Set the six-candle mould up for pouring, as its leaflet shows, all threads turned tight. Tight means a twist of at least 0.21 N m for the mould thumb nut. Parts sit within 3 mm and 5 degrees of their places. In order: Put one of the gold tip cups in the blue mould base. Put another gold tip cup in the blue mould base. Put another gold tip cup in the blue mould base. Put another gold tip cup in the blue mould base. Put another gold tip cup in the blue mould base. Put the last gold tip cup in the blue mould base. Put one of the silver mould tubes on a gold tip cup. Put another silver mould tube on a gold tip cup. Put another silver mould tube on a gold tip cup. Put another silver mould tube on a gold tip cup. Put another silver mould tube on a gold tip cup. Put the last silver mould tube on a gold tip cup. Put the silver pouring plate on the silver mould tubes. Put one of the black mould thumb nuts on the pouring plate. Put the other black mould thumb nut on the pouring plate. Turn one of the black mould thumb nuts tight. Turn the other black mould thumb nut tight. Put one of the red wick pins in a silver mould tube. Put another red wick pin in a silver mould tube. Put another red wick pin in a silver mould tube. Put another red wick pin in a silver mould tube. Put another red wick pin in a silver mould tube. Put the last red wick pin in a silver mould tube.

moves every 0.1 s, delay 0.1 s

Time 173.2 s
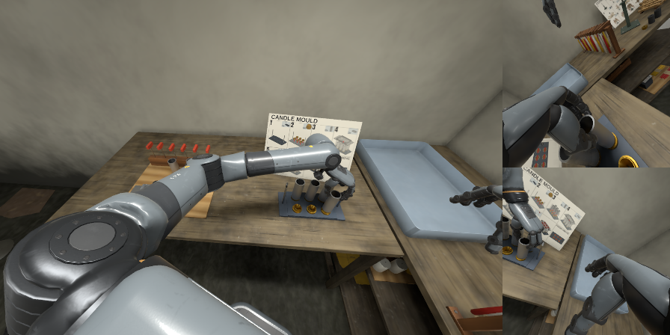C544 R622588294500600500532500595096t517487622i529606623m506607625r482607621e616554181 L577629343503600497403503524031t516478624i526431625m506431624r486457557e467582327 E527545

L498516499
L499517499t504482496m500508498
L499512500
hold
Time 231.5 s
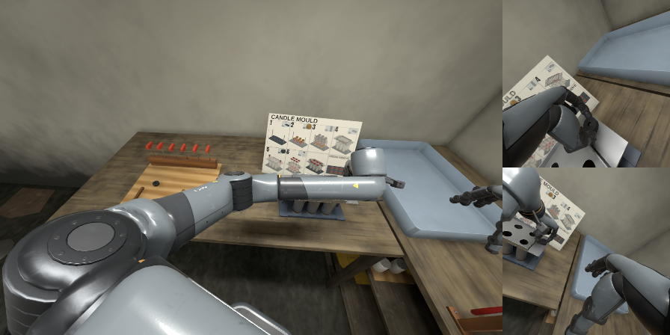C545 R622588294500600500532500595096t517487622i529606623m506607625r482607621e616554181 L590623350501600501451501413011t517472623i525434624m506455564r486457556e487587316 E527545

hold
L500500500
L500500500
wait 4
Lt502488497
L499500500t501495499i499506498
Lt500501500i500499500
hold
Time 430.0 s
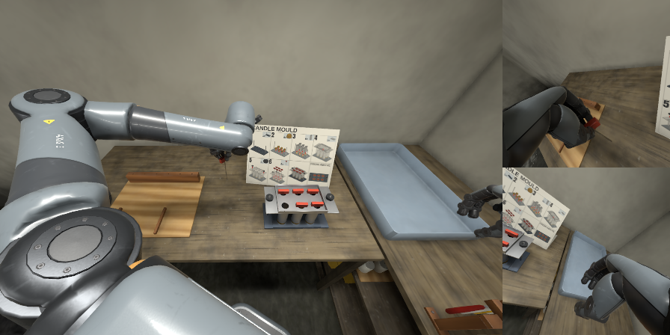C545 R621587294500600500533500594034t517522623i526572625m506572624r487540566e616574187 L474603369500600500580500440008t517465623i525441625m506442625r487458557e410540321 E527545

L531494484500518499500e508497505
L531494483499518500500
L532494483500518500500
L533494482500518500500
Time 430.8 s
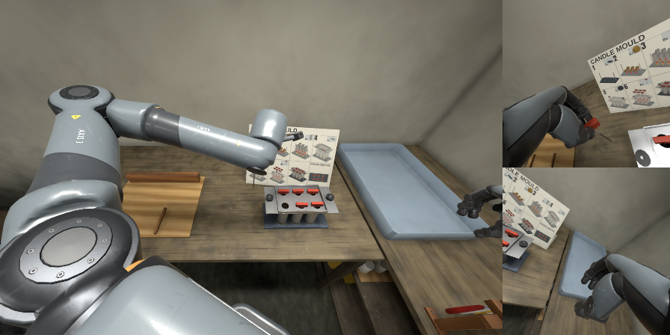C545 R621587294500600500533500594034t517522623i526572625m506572624r487540566e616574187 L503598354500600500536500407008t517465623i525441625m506442625r487458557e420540327 E527545

L542492477500517500500e528500512
L544495476500516499500e530502512
L540503479500513499500e531504510
L533512482500510500500
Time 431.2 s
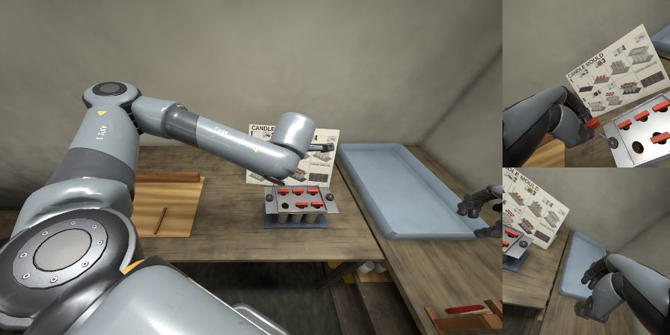C545 R621587294500600500533500594034t517522623i526572625m506572624r487540566e616574187 L521595344500600500510500401008t517465623i525441625m506442625r487458557e433541332 E527545

L519517490
L506517496499502499500
L500511499
hold
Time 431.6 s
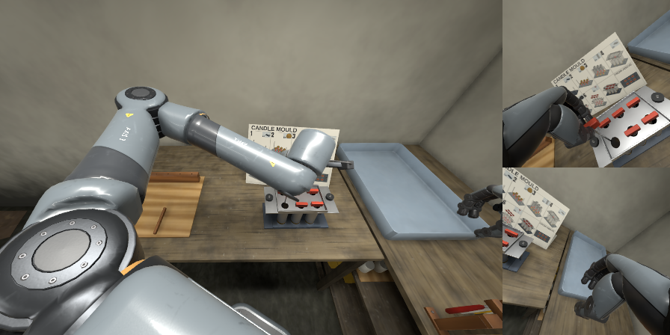C545 R621587294500600500533500594034t517522623i526572625m506572624r487540566e615574187 L530601339500600500501500400008t517465623i525441625m506442625r487458557e441544334 E527545

hold
hold
hold
hold
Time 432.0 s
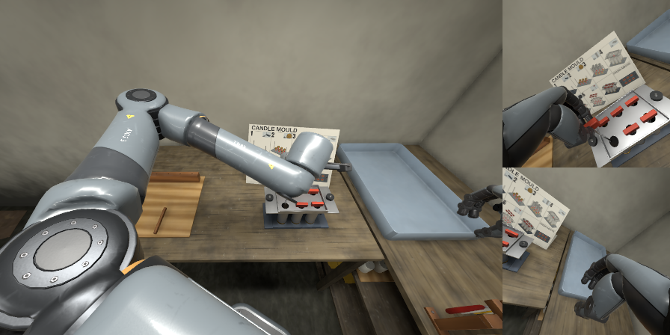C545 R621587294500600500533500594034t517522623i526572625m506572624r487540566e616574187 L530602339500600500500500400008t517465623i525441625m506442625r487458557e441545334 E527545

hold
L500501498505501500500
L500505496509501500500
L500517496506501500500
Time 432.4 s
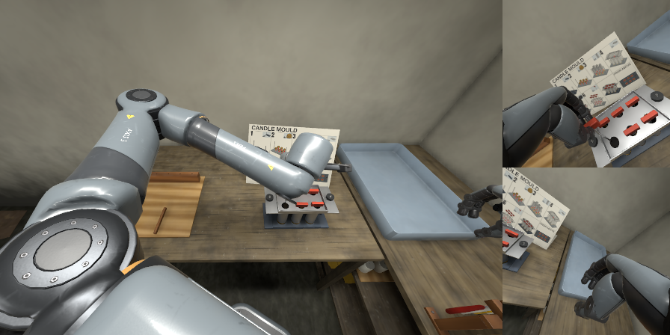C545 R621587294500600500533500594034t517522623i526572625m506572624r487540566e616574187 L530602339500600502500502400008t517465623i525441625m506442625r487458557e442545334 E527545

L500529499
L500538500e505516502
L500542500e508518501
L500540500e508519500
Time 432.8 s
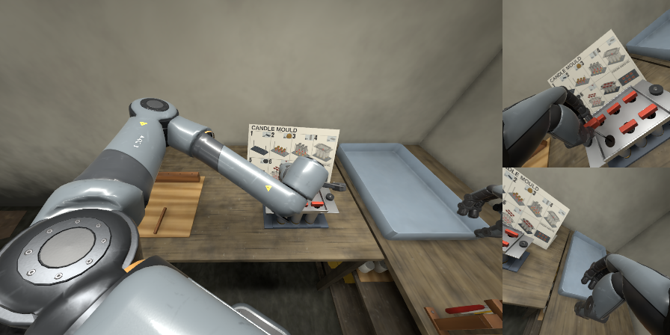C545 R621587294500600500533500594034t517522623i526572625m506572624r487540566e616574187 L530614338500600508499508400008t517465623i525441625m506442625r487458557e444550335 E527545

L500535500e504516500
L500525500499500500500
L500518500498500500500
L500510501494500500500
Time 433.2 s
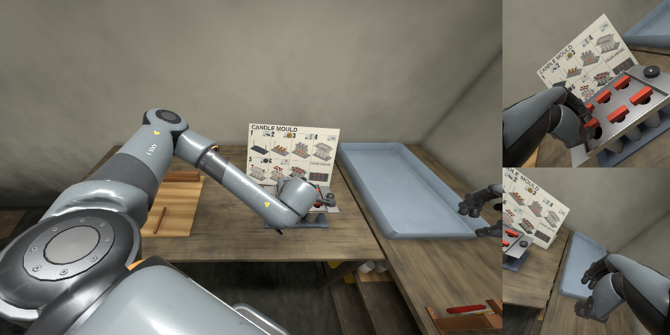C545 R621586294500600500533500594034t517522623i526572625m506572624r487540566e616574188 L530628338499600507499507400008t517465623i525441625m506442625r487458557e446557335 E527545

L499507502491500500500
L499504503490500500500
L500503502491500500500
hold
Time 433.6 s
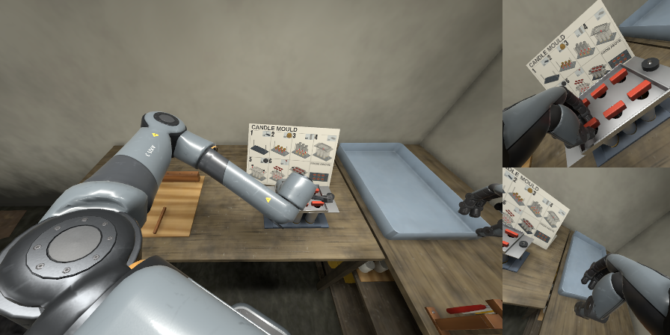C545 R621586294500600500533500594034t517522623i526572625m506572624r487540566e616574188 L530632339499600496499496400008t517465624i525441625m506442625r487458557e444558335 E527545

L500501500
hold
hold
hold
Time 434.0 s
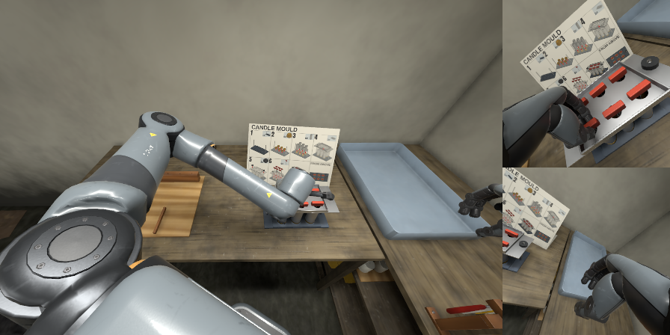C545 R621586294500600500533500594034t517522623i526572625m506572624r487540566e616574188 L530632339499600492499492400008t516466624i525441625m506442625r487458557e444558335 E527545

Lt500495499i500503499m500502499
Lt501500500i500501500m500501500
Lt500501500i500499500m500499500
Lt500501500i500498500m500498500
Lt500501500i500497500m500497500
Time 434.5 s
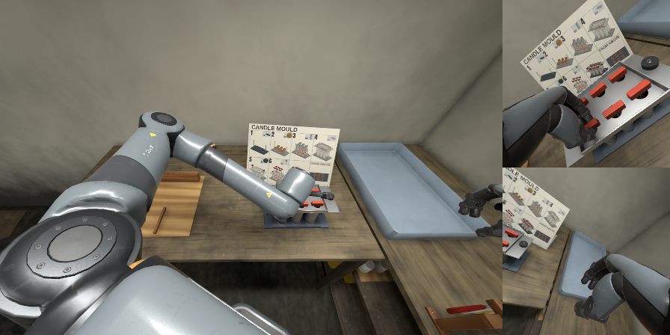C545 R621586294500600500533500594034t517522623i526572625m506572624r487540566e616574188 L530632339499600492499492400011t517468624i525441625m506441625r487458557e444558335 E527545

Lt500502500i500497500m500497500
Lt500503500i500496500m500497500
Lm500497500r500501502
Lr500501505
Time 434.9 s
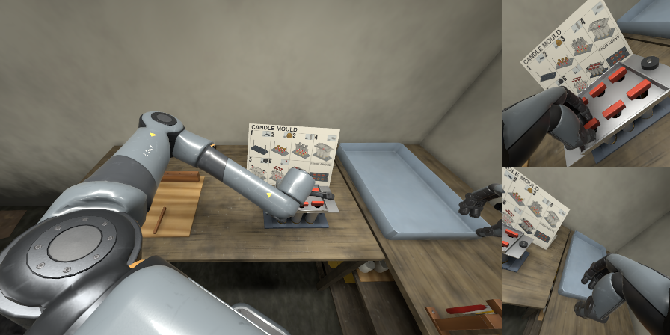C545 R621586294500600500533500594034t517522623i526572625m506572624r487540566e616574188 L531632339499600492499492400016t516470624i525437625m506438625r487458557e444558335 E527545

Lr500502506
Lr500501506
L500500501r500500505
Lr500500503
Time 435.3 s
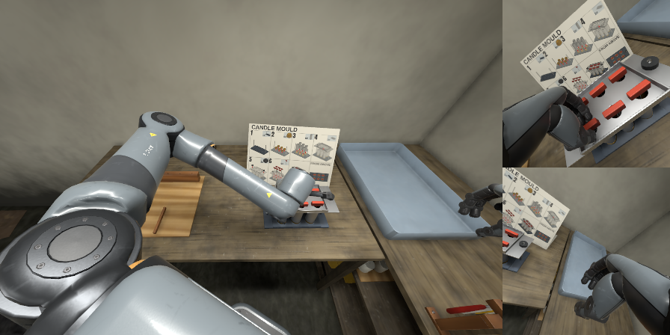C545 R621586294500600500533500594034t517522623i526572625m506572624r487540566e616574188 L531632339499600492499492400019t516471624i525436625m506436625r487460564e444558335 E527545

Lr500500502
L499495500
L499487499
L498477500
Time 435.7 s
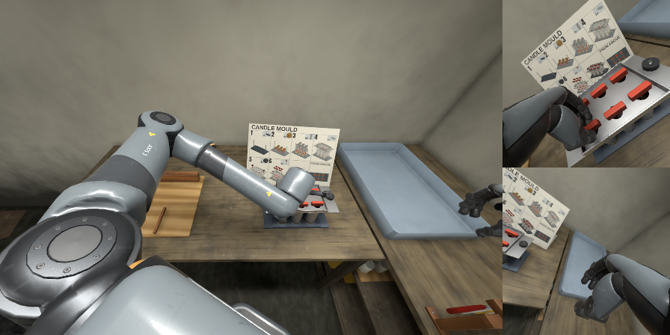C545 R621586294500600500533500594034t517522623i526572625m506572624r487540566e616574188 L530631339499600492499492400019t516471624i525436625m506436625r487460566e443557335 E527545

L495467503e492480500
L487466511e482476497
L476472520502500500500
L469480526504500500500
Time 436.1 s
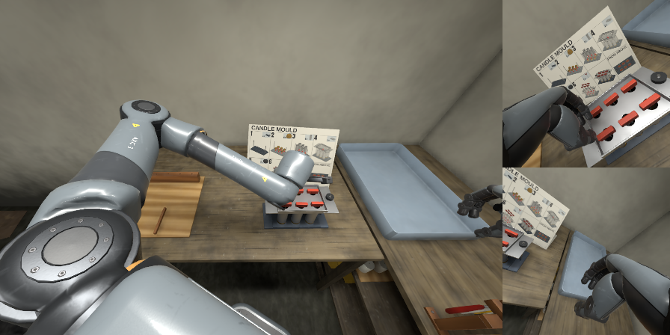C544 R621587294500600500533500594034t517522623i526572625m506572624r487540566e615574188 L526619342500600492499492400019t516471624i525436625m506436625r487460567e438551334 E527545

L465486529504500500500
L466490527504500500500
L470492525504500500500
L476494521
